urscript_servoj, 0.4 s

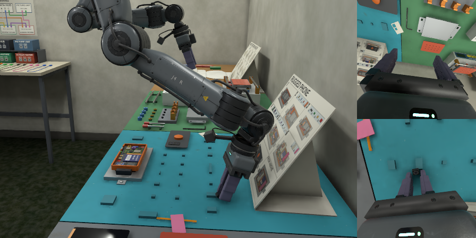R joints 11 9 6 55 -34 -83 17, 382 -330 17, -30 -2 -95, -12 99 1, 23. L joints -41 -3 3 139 -8 -79 3, 276 248 256, 34 0 -94, 0 100 0, 94. Torso joints 743. Base. Camera 313 -1079 458, -6 95 -31, 100 7 1
servoj([0.1988, 0.1620, 0.1013, 0.9536, -0.5860, -1.4487, 0.2954]) # right
rq_move(193) # right
servoj([-0.7075, -0.0509, 0.0583, 2.4325, -0.1343, -1.3712, 0.0557]) # left
rq_move(0) # left
set_torso([0.743])
set_base([0.000, 0.000, 0.0000])

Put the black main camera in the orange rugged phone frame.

servoj([0.2048, 0.1606, 0.1051, 0.9439, -0.5874, -1.4519, 0.2920]) # right
rq_move(255) # right
servoj([-0.7076, -0.0569, 0.0611, 2.4327, -0.1357, -1.3716, 0.0509]) # left
set_base([0.000, 0.000, -0.0001])
